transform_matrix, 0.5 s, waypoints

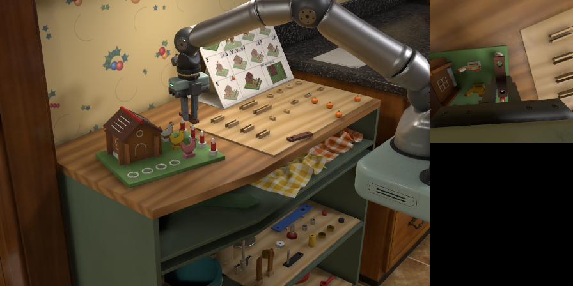R 627 287 87, 0 0 -100, -28 -96 0, 19. Base. Camera -483 1436 748, 60 -68 -43, -75 -66 -1
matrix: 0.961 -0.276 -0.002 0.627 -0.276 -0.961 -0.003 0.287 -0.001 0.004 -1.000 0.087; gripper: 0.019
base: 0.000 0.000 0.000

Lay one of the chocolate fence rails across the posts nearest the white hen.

matrix: 0.961 -0.276 -0.003 0.630 -0.276 -0.961 -0.003 0.290 -0.002 0.004 -1.000 0.076; gripper: 0.013
